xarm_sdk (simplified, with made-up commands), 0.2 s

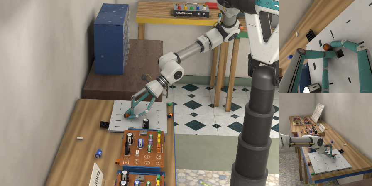R 325 -488 22, 74 -26 -61, -58 21 -79, 32, tips 0 23 184, 19 11 199, -19 11 200. Base. Camera 1498 844 1033, -61 -65 -45, -74 67 2
arm.set_servo_cartesian([324.7, -488.4, 22.0, -127.9, 0.0, -109.5])
arm.set_gripper_position(156)
arm.move_thumb(0.0, 23.3, 184.3)
arm.move_index(19.4, 11.2, 199.2)
arm.move_middle(-19.0, 10.6, 200.0)
base.move(0.0, 0.0, 0.0)

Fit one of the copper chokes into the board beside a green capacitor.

arm.set_servo_cartesian([325.3, -488.7, 20.0, -127.9, 0.1, -109.6])
arm.move_thumb(0.0, 23.2, 184.4)
arm.move_index(19.5, 10.9, 199.6)
arm.move_middle(-19.1, 10.8, 200.0)
base.move(0.1, 0.0, 0.0)
